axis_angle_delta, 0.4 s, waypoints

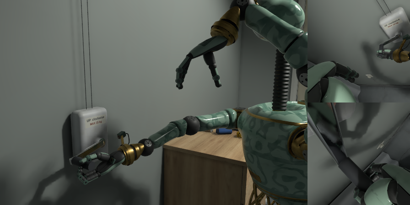R 673 25 1122, 75 42 52, 50 17 -85, 6, tips 16 51 95, 20 68 88, 4 71 94. L 382 121 1328, 0 0 -100, -100 0 0, 81, tips 13 10 103, 18 -89 104, 3 -89 105. Camera 597 643 1367, -19 -97 -15, -98 19 0

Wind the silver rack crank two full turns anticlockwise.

right position: -2.5 -2.5 -7.0; rotation: -0.69 0.73 -0.02 9.8; gripper: 0.0; thumb: 0.4 1.9 -1.3; index: -0.1 0.0 0.0; middle: 0.0 -0.1 0.0
left position: -0.1 0.1 0.1; rotation: -0.05 0.16 0.99 0.7
